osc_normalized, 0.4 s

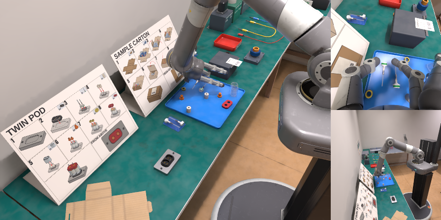R 494 -371 58, -16 -70 -70, -99 15 7, 30, tips 0 -28 176, 30 125 157, 0 25 178, -30 125 157. Camera 289 750 880, 23 -69 -68, -95 -31 -1

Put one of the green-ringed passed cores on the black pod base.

[0.008, 0.024, -0.098, -0.013, -0.003, 0.025, 0.60, 0.000, 0.000, 0.000, 0.000, 0.000, 0.000, 0.000, 0.000, 0.000, 0.000, 0.000, 0.000]
